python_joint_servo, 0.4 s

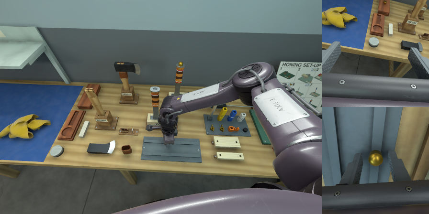R joints 79 22 -124 82 -51 -5 -113, 452 -125 27, 0 0 -100, 99 -10 0, 41. L joints 36 128 -115 110 52 35 -88, 265 542 304, 88 -24 -42, -22 -97 10, 110. Torso joints 816. Base. Head -13 52. Camera 127 -15 760, 60 -14 -79, -22 -97 0
right.servo_j([1.379, 0.388, -2.164, 1.437, -0.886, -0.095, -1.966])
right.gripper.move(0.041)
left.servo_j([0.623, 2.226, -2.001, 1.922, 0.901, 0.603, -1.534])
left.gripper.move(0.110)
torso.move(0.816)
base.move(0.000, 0.000, 0.000)
head.move(-0.226, 0.906)

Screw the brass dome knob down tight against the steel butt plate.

right.servo_j([1.379, 0.386, -2.164, 1.434, -0.887, -0.093, -1.967])
right.gripper.move(0.017)
